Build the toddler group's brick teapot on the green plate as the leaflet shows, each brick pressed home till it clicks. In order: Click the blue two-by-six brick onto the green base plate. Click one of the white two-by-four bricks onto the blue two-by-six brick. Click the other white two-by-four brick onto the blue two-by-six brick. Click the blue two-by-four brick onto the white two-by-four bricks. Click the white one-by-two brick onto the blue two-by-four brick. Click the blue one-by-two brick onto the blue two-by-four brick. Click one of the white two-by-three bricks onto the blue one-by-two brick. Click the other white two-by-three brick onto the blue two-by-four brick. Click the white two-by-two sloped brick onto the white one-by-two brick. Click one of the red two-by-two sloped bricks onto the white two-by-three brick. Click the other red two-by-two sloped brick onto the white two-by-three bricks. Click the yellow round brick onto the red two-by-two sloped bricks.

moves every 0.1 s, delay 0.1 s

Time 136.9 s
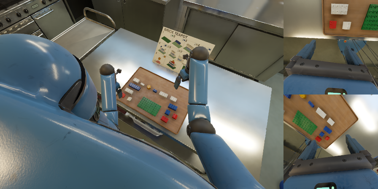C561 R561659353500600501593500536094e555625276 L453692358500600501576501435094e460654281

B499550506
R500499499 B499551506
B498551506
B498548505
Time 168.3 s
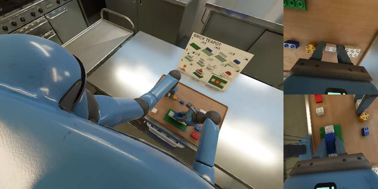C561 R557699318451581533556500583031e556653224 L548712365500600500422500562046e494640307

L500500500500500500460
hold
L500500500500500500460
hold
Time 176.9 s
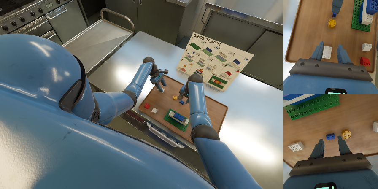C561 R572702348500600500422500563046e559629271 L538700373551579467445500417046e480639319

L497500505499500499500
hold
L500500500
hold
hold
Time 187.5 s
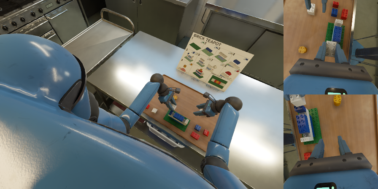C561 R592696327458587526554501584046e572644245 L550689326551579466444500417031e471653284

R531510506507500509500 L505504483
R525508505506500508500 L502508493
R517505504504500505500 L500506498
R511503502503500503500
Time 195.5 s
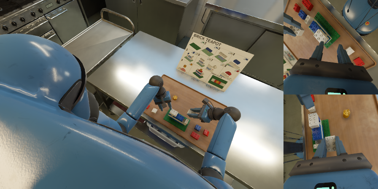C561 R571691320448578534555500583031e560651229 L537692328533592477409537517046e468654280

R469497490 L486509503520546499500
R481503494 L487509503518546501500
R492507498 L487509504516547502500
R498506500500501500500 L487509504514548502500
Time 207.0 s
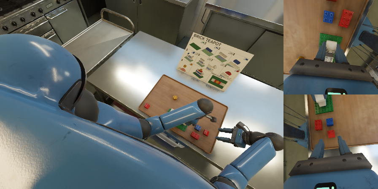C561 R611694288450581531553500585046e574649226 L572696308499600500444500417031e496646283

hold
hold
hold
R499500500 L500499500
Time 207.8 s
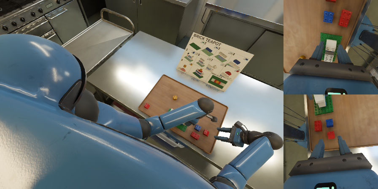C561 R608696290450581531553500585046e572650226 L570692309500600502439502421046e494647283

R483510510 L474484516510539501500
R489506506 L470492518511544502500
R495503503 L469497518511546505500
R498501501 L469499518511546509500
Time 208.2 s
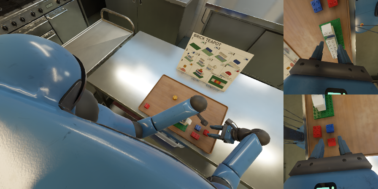C561 R602700294450581531553500585046e569651225 L559686316504599515405509470046e483651280

L469500518510546512500
L469500518509546514500
L468500518507545517500
L467500517505544519500
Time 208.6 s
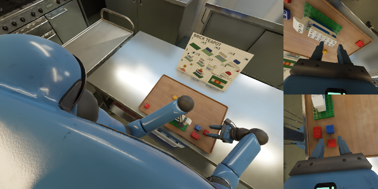C561 R602700294450581531553500585046e569651225 L545686324501596528408490538046e473653277

L467500517503543522500
L467500516501543524500
L467499516497542526500
L467499515495541527500
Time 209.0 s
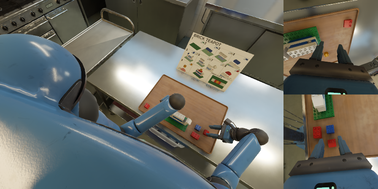C561 R602700294450581531553500585046e569651225 L531686331490594533458466584046e469654276

L468500515492540528500
L467502515490538529500
L468508514487536528500
L471515512486532526500
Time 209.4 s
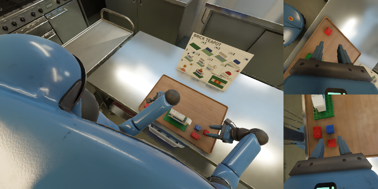C561 R602700294450581531553500585046e569651225 L516687338470590533526475593046e469654277

L479522509489524520500
L487527506493515513500
L493523503496507506500
L498515500
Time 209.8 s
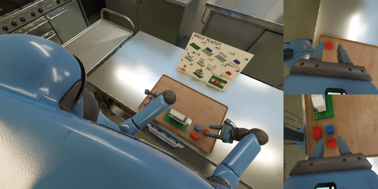C561 R602700294450581531553500585046e569651225 L508697342457585531557500582046e469654277

L500508499500501500500
hold
hold
hold
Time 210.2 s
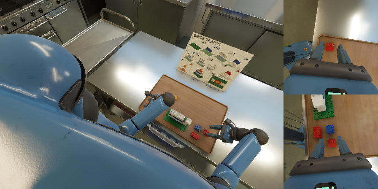C561 R602700294450581531553500585046e569651225 L508700342457585531559500581046e468654277

hold
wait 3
R500512500
R501523500500499500500
R501523499
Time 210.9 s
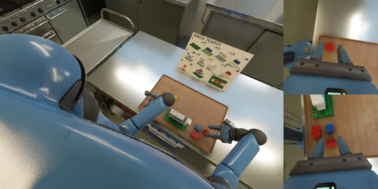C561 R602705294450581531553500585046e570650226 L508700342457585531559500581046e468654277

R501516500
R500510500
R499505500
hold
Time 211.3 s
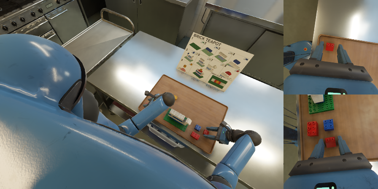C561 R602710294450581531552500585046e570650226 L508700342457585531559500581046e468654277

R500500500
R500500500500500499460
R500500500500500500460
R500500500500500500460
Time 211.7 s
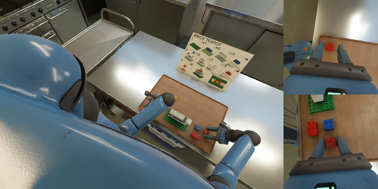C561 R602710294450581531552500585046e570650226 L508700342457585531559500581046e468654277

hold
hold
hold
hold
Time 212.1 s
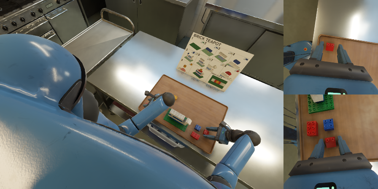C561 R602710294450581531552500585042e570650226 L508700342457585531559500581046e468654277

R500500500500500500460
R500500500500500500469
hold
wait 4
R500493500
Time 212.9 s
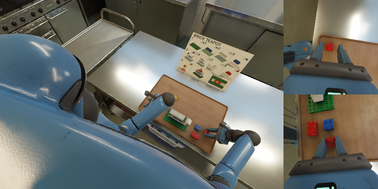C561 R602710294450581531552500585031e570650226 L508700342457585531559500581046e468654277

R498486500
R492479503
R485473507
R475470512500501500500
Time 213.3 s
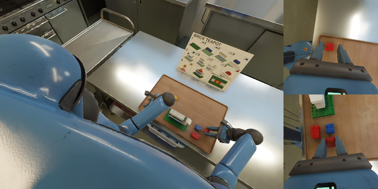C561 R599702296451581531553500585031e567651225 L508700342457585531559500581046e468654277

R468471516
R464474518500501501500
R462476519
R461478519
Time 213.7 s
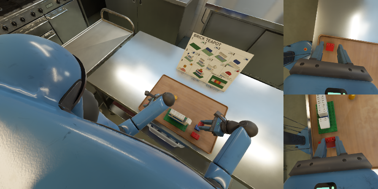C561 R584690304451581531554500584031e562652224 L508700342457585531559500581046e468654277

R462480519500501500500
R463483519
R464488518501501501500
R470497514
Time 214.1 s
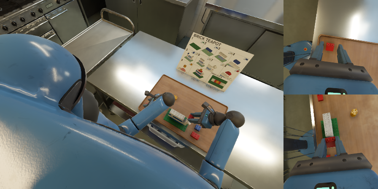C561 R567683312452582532555500583031e558652225 L508700342457585531559500581046e468654277

R478507510
R489511505
R497510502500501500500
R500506500
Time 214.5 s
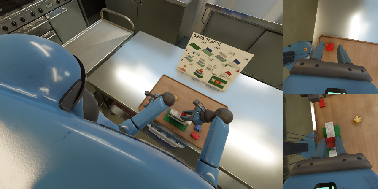C561 R561686315451581533556500583031e557653224 L508700342457585531559500581046e468654277

hold
hold
hold
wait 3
R500502500
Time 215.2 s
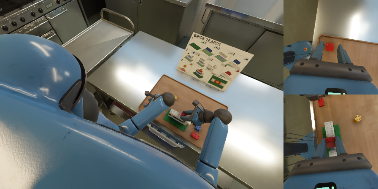C561 R561687315452581533556500583031e556653224 L508700342457585531559500581046e468654277

R500504500500499500500
R500504500
R500503500
R500502500
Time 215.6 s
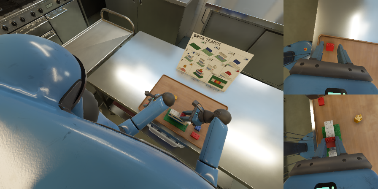C561 R561689315451581532555500583031e556653224 L508700342457585531559500581046e468654277

hold
hold
R499501501
R498501501
R498501501
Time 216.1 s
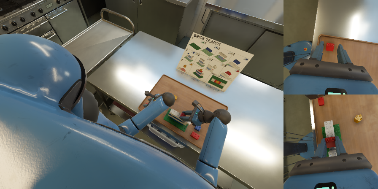C561 R561689315451581532555500583031e556653224 L508700342457585531559500581046e468654277

R498501501
hold
hold
hold
R500504500
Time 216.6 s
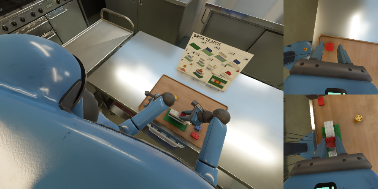C561 R561689315451581532555500583031e556653224 L508700342457585531559500581046e468654277

R500507500
R500509500499500499500
R500509500 L500500501
hold
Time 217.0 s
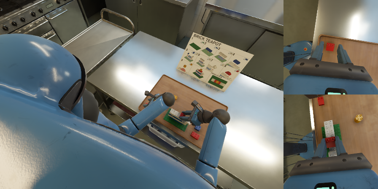C561 R561690316451581533555500583031e557653225 L508700342457585531559500581046e469654277

hold
R500505500499500499500 L501513502
R500502500 L501524502
R500501500 L500523501
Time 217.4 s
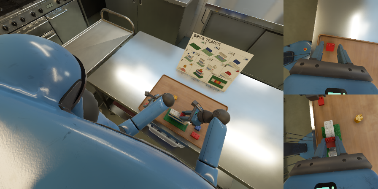C561 R561690315451581532555500583031e557653225 L508705342457585531558500581046e469654277

R500501500500500500500 L500516500
L500510500
L500505500
L500502500
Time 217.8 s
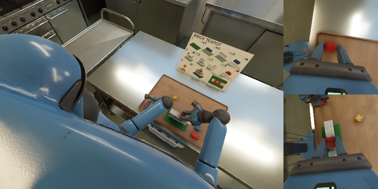C561 R561690315451581532555500583031e557653225 L508710342457585531558500581046e469654277

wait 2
R500501500500500500515 L500500500500500500460
L500500500500500500460
L500500500500500500460
hold
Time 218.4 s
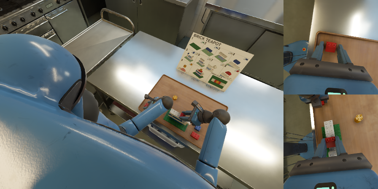C561 R561690315451581532555500583031e556653224 L508710342457585531558500581043e469654277

L500500500500500500464
hold
R500499500
hold
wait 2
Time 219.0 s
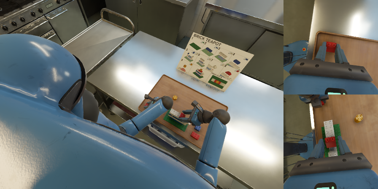C561 R561690315451581532555500583046e556653224 L508710342457585531558500581031e469654277

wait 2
R503496498 L502494499501497498500
R508492495500501499500 L504488498502493495500
R518492490500503499500 L510486495504483489500
R527494486500506500500 L516485492505472483500
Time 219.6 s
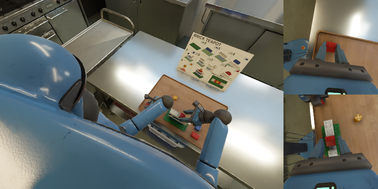C561 R564688314452581533556500583046e557653223 L509707341460587529551495586031e469654277

R534500484500508501500 L520484490505464479500
R538506484501509501500 L522484490505460478500
R539509483501510500500 L523484489503458479500
R539511484500511500500 L523484489501457480500
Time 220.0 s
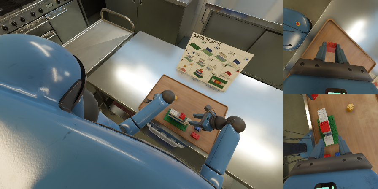C561 R579688307455580540566500575046e558653220 L518700337475595518495480598031e470654278

R537512485500510500500 L523484489499456481500
R535511486501509501500 L523483489496455483500
R530509488501508501500 L523483489494455484500
R523507490500507500500 L524483489492456486500
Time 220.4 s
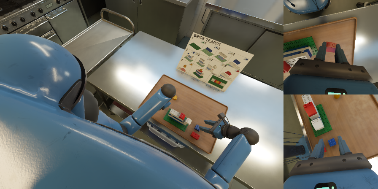C561 R595693300460579547576500565046e560653219 L528693332495600505431493572031e472653280

R516505493500505500500 L523483489489455488500
R510503496 L523483490487455489500
R504501498500501500500 L523483489486455490500
L523482489484456492500
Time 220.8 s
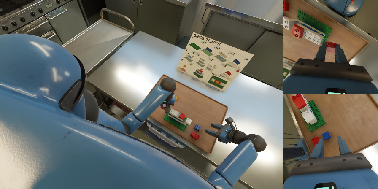C561 R601695298463579549580500560046e561653218 L538686327514599491402515512031e473653282

L523482489481457493500
R500500500 L523484489479457494500
L522490489477458496500
L521499490476462498500
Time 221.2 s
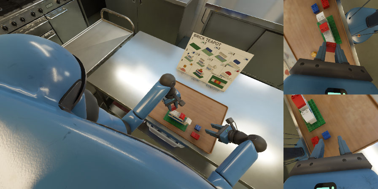C561 R601695297463579549580500560046e561653218 L549678322533592478418517445031e474652284

L516511493481472499500
L509520496489483499500
L504520497495492499500
L501514499498497500500
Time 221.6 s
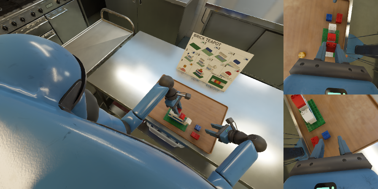C561 R601695297463579549580500560046e560653218 L555684319544585471444500417031e473653282

L499507500
hold
L500501500
hold
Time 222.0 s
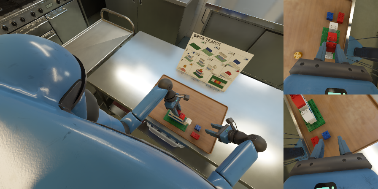C561 R601695297463579549580500560046e561653218 L555687319544585471445500416031e472653282

hold
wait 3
L501502499
L503504498
L502505498500501500500
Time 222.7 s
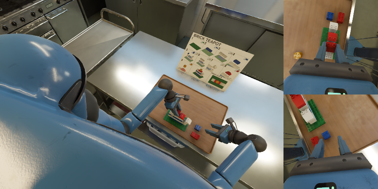C561 R601695297463579549580500560046e561653218 L555688319544585471445500416031e473653282

L500503500
L500501500
L500501500
hold
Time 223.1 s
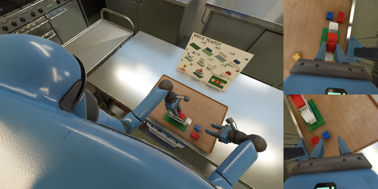C561 R601695297463579549580500560046e561653218 L556689319544585470444500417031e473653282

hold
L501501499
hold
L502501498
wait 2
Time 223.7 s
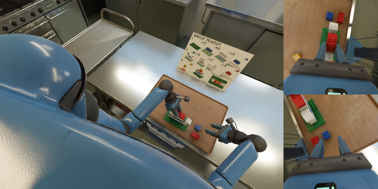C561 R601695297463579549580500560046e561653218 L556689318544585470444500417031e473653282

hold
L500504500
L500507500
L500509500501500501500
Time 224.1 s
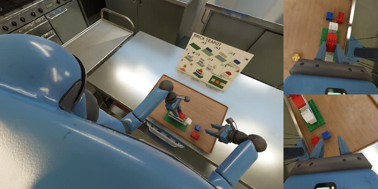C561 R601695298463579549580500560046e561653219 L556689319544585470444500417031e473653282

L500510500
hold
hold
L500505500
L500502500500500501500
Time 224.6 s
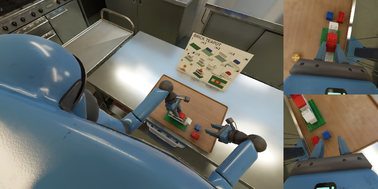C561 R601695298463579549580500560046e561653219 L556690319544585471444500417031e473653283

L500501500500500500500
L500501500500500500515
hold
hold
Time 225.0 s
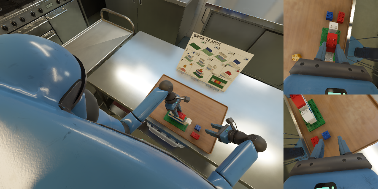C561 R601695297463579549580500560046e561653218 L556690319544585470444500417031e473653282

hold
hold
hold
L499498500
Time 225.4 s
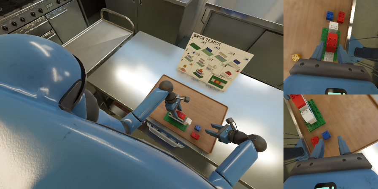C561 R601695297463579549580500560046e560653218 L556690319544585470444500417046e472653282

L497493503
L494489508
L494488522499499499500
L497491535498499498500
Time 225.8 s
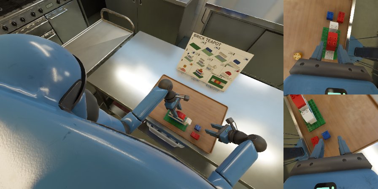C561 R601695297463579549580500560046e561653218 L554687321544585470444500417046e474652284

L504501544498499497500
L511513547498499496500
L515520546498500496500
L515521544498499496500
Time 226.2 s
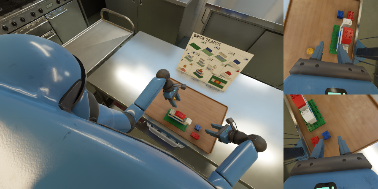C561 R601695297463579549580500560046e561653218 L557689340549581468446500416046e481648298

L513519537499499497500
L510517529499499498500
L507514518
L503511509
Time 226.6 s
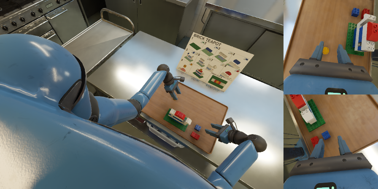C561 R601695297463579549580500560046e560653218 L562697355552578466446499416046e487641310

L501506503501500499500
hold
hold
hold
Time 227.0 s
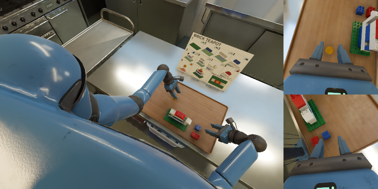C561 R601695297463579549580500560046e561653218 L563700357553578466446500416046e488641311

hold
hold
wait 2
L500512500
L500523500
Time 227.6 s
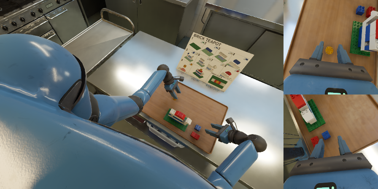C561 R601695297463579549580500560046e561653218 L563702357553578466446500416046e488640311

L500523500500499500500
L500516501
L500510500
L500505500
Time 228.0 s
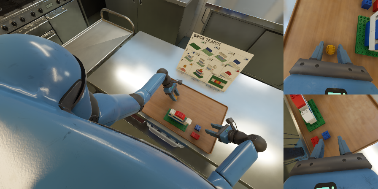C561 R601695297463579549580500560046e560653218 L563710357553578467447500415046e489639313

hold
L500500500
L500500500500500500460
L500500500500500500460
L500500500500500500460
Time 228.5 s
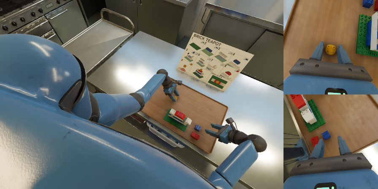C561 R601695297463579549580500560046e561653218 L563710357553578467447500415046e489639313

hold
hold
L500499500500500500469
hold
